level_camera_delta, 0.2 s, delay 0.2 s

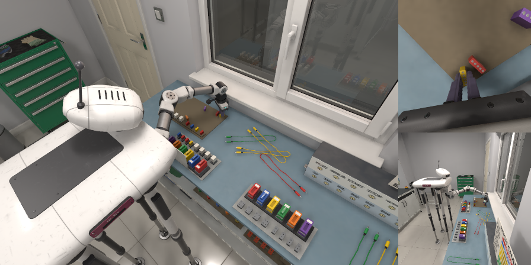R 43 1096 1127, 1 100 1, -37 0 93, 11. Base. Camera 1127, -8 75 66, 99 10 0

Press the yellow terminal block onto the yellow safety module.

R506458478500510500489 B500500500
